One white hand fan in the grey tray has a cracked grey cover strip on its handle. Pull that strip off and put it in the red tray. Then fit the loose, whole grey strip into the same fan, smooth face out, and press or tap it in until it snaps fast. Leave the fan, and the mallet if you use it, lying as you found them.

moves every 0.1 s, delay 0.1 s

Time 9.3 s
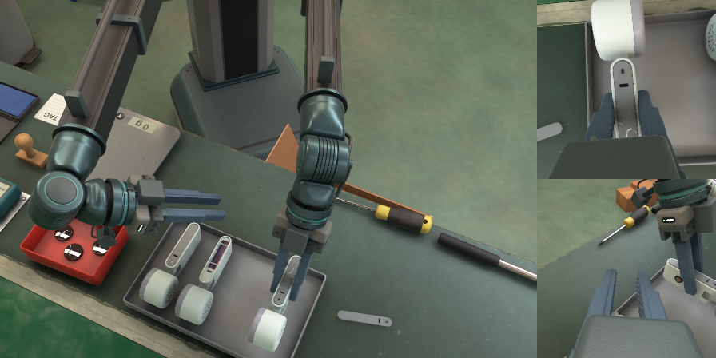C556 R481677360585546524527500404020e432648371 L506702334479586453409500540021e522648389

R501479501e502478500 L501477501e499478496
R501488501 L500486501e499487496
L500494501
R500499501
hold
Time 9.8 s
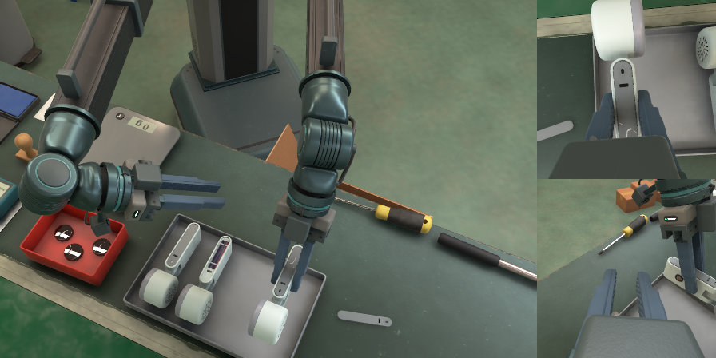C556 R482670360585548524527500404020e432639371 L506694333480587454408500540021e521639388

hold
L498496505499503500500
R501498502 L494496509499507500500
R502499502 L491496515499512501500
R503499502500500501500 L488496518500516501500
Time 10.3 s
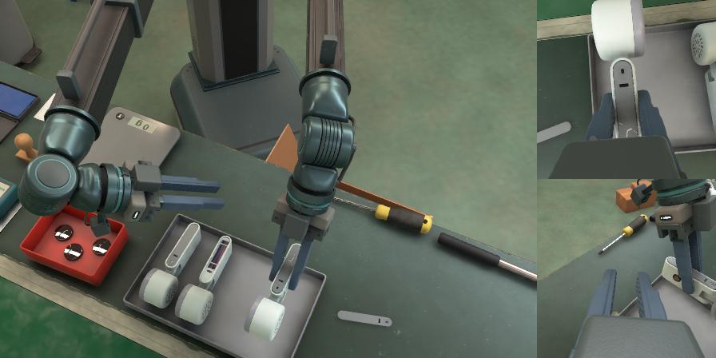C556 R481670360585548524527500404020e432639371 L505694335478586455411501545021e522639389

R503499502 L487497520499517500500
R502499501499500501500 L486497520499517500500
R502499501 L486496520499517501500
R503499502 L487496519500517501500
R503499502500500501500 L487496519500517501500
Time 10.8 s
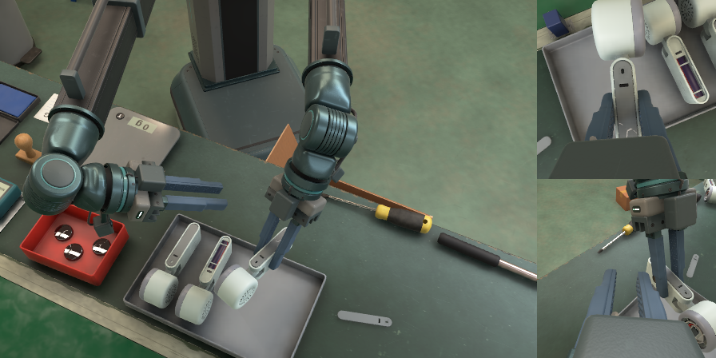C556 R483671361584549523527500404020e434639371 L498693345464586463429501570021e523639394

R502499502 L487496520500517501500
R502499502500500501500 L487496520499517501500
R502499502 L487496520499516501500
R502499501499499501500 L487496519500516501500
R502499501 L487496519500516500500
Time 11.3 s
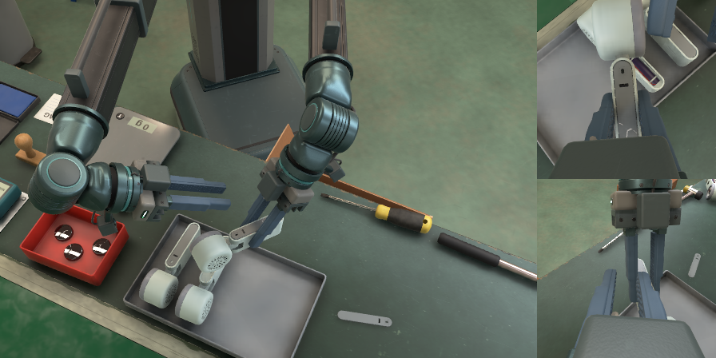C556 R484671361583550524527500404020e435639371 L491693355453585475454500589021e523639397

R502499502 L490497515500513500500
R502500502500500501500 L494497510500509501500
R504506502499500505500 L498497505
R506512503497500508500
R506512503497500508500
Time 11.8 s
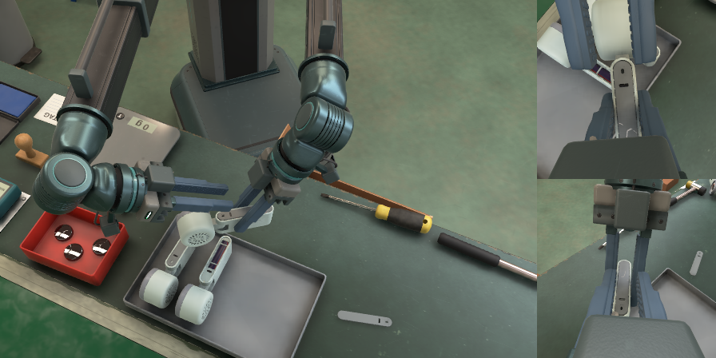C556 R485673361581553524528500404020e437639371 L486693362448584486473500596021e522639397

R504509503498500506500
R502504501
R501500501499500501500
hold
hold
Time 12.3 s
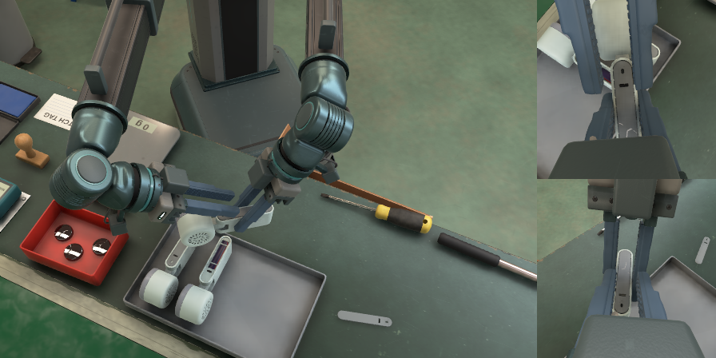C556 R486678362576561522528500404020e441639373 L486692362448584486473500596021e522639397

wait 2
R501498502 L500496501499500501500
R502499502500500501500 L500493501499500503500
R502499502 L501491502498500505500
R502500502500500502500 L501491501498500505500
R502500503 L500491501498500505500
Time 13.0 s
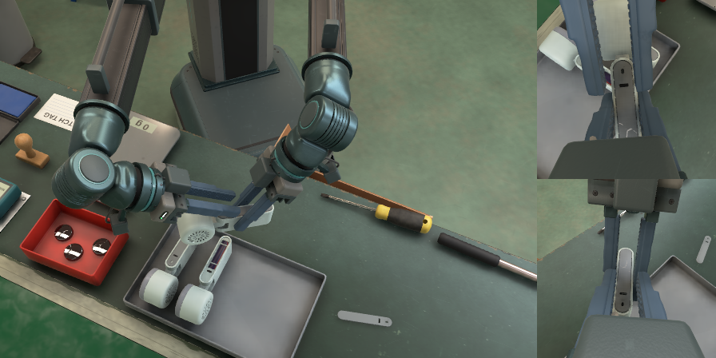C556 R487678362576562522528500404020e442639373 L486691362445582484473500596021e523639398

R503500503499500502500 L500491501499500504500
R502500502 L501494502499500503500
hold
R500500501500500501500
R500499501
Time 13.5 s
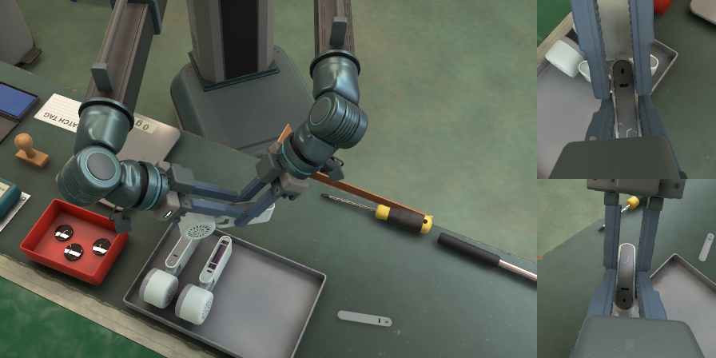C556 R488680362574564522528500404020e443639374 L486689362440578483473500596021e526639399

R500499501499500501500
R500499501499500501500 L500497501500500500500
R500499501
R500500501500500502500
hold
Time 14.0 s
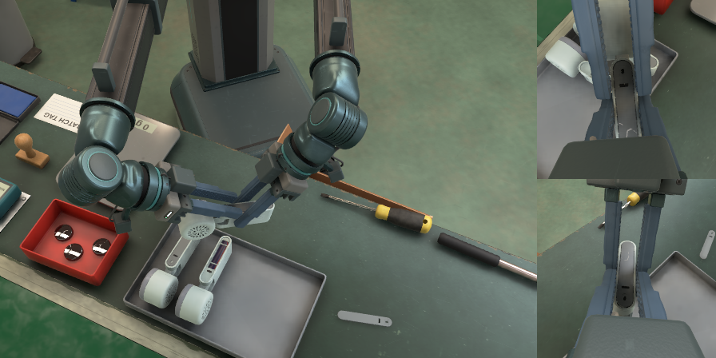C556 R487681362573565521528500404020e444639374 L486689362440578483473500596021e526639398

R500497501500500500500
hold
hold
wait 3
R501498501499500500480
hold
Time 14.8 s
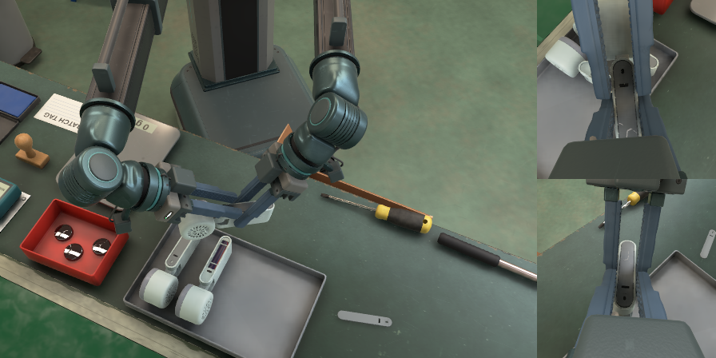C556 R487681362573565522528500404020e444639374 L486689362440578483473500596021e526639398

R500498501500500500500
hold
hold
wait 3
R501496501
R501495501500500499500
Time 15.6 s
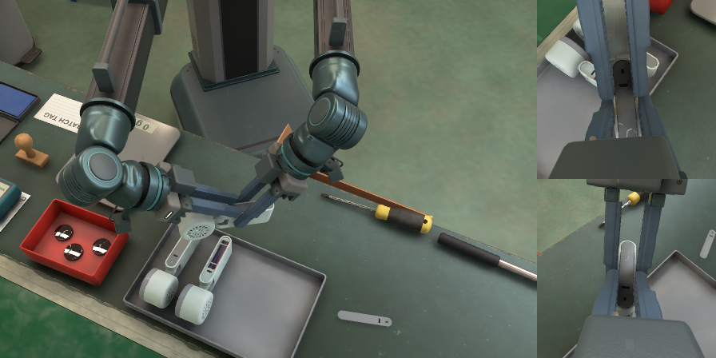C556 R487681362573565521528500404015e444639374 L486689362440578483473500596021e526639398

R501495501500500498500
R501494501501500498500
R501494501501500497500
R501493501
hold
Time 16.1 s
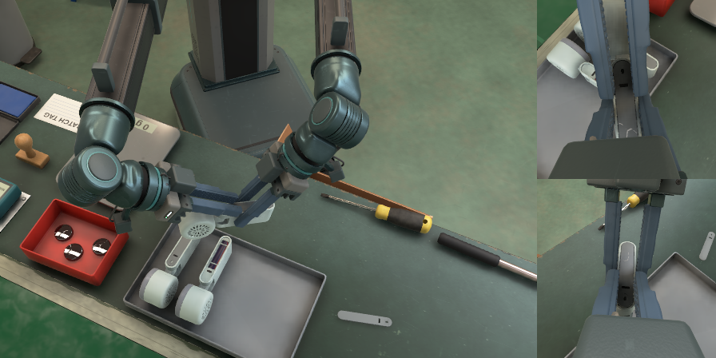C556 R488679362574563522528500404015e444639374 L487688362440578483473500596021e526639399

R499496501500500499500
R501495502501500498500
R501494502501500498500
R500493501501500497500
R499492501501500496500
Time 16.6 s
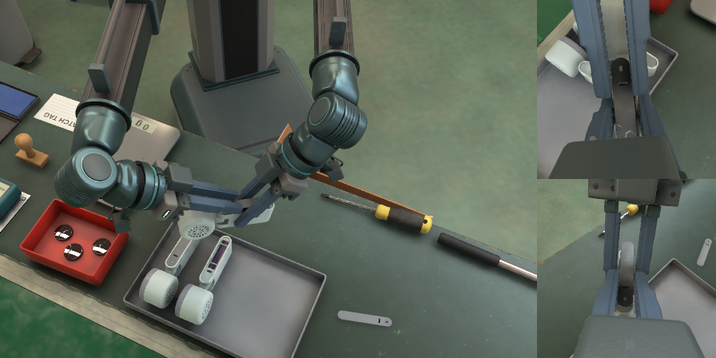C556 R488678362576561522528500404015e443639374 L486689362440578483473500596021e526639398

R499493501
hold
hold
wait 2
R496496500500500499500 L507500503500500499500
R491494498501500497500 L514502505501500497500
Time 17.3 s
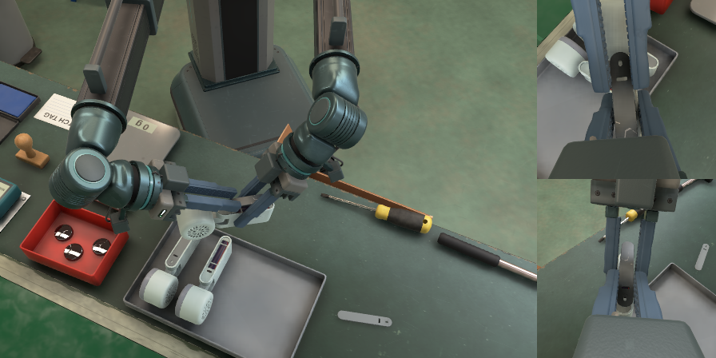C556 R487676362578558523528500404015e441639373 L486689362440578483473500596021e526639398

R488491497501500496500 L519504507501500496500
R486491497501500496500 L520504507501499495500
R483496499500503499500 L515502501501497497500
R478502501499508502500 L508499494501493498500
R468507503499513505500 L506499487500488499500
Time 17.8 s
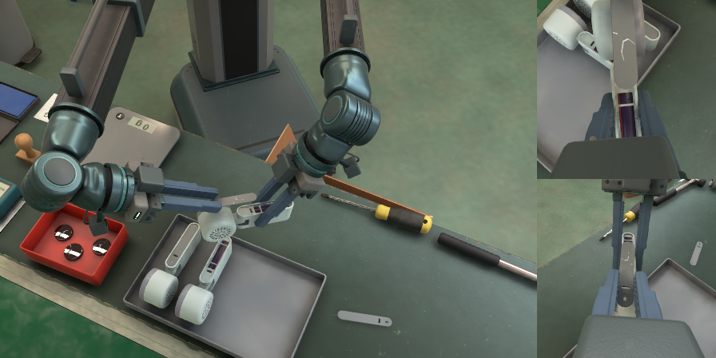C556 R479674361581555521525500403015e433639372 L495692363446583483470500595021e530639400

R459511503499516507500 L507499483500485499500
R454512502499517508500 L509499481500484499500
R453512502499517509500 L509499480500483499500
R453512503500518509500 L509498481501483499500
R453511503501519509500 L509499481501483499500
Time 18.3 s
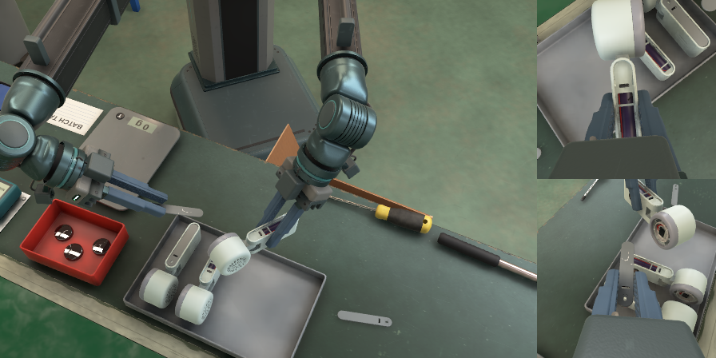C556 R456681362575565496495500400015e417639387 L499692353455584469444500583021e529639398

R452511502501518508500 L509499481500483499500
R452511502501518508500 L509499481500483499500
R452511502502518509500 L509499481501483500500
R452511502503519508500 L509499481501483500500
R451510502503519508500 L509499481500483499500
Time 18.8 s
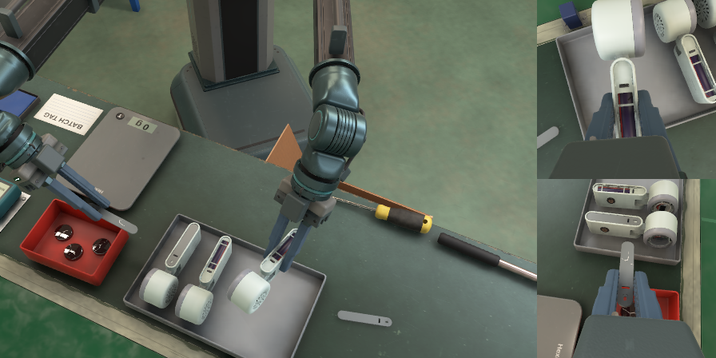C556 R429688363559577475461500408015e403639402 L503693342468586459420500560021e526639394

R453509503504518508500 L508499482501484499500
R464506503503514506500 L506498486501488500500
R476503502502509504500 L505498491500492500500
R489500501501504502500 L503497497500496500500
hold
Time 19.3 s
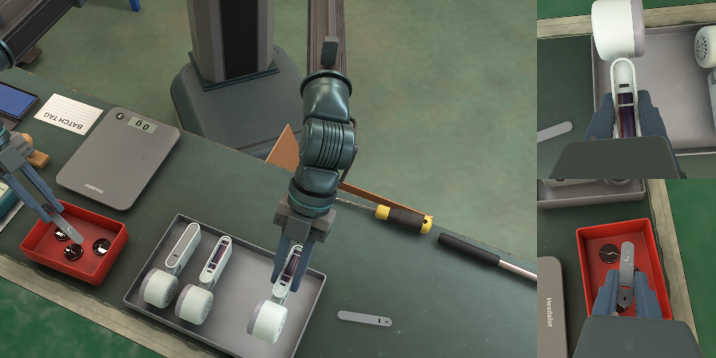C556 R410692365543583466439500421015e394639409 L506694333479586454409500541021e522639388

hold
R501497501500500500500
R501498501
R501502501e500504499 L500502501e499504500
R501510501e500513500 L500510501e499513500
R500519501e501519499 L500518501e499519499
R500524501e502522498 L501524501e499522498
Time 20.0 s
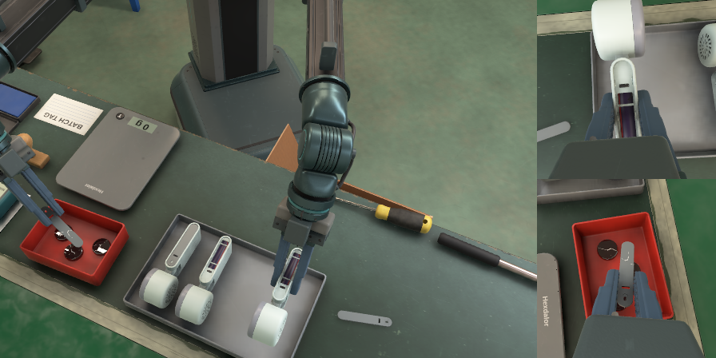C556 R410696364543584466438500421015e393642408 L506697333480586454409500540021e522642388

R501526501e503522498 L501526501e498522496
R501525501e502522498 L501524501e498522497
R500522502e500522500 L500522501e499522500
R500516502e498521502 L500516501e501521504
R500508501e498512501 L501507501e500512503
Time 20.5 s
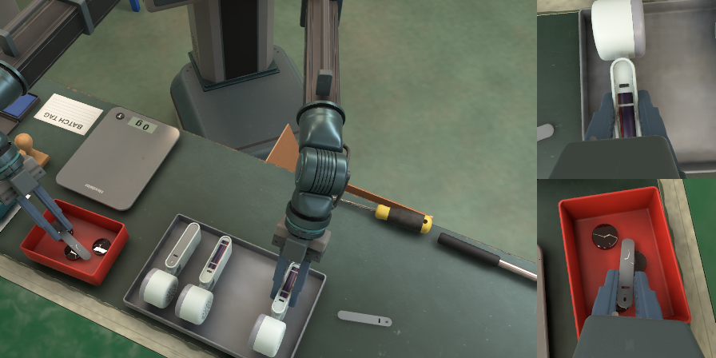C556 R409709365543584467438500421015e394654408 L506710333480587455409500540021e521654387

hold
L501496501
R501497501
hold
R501497501500500500513 L500498501500500500513
hold
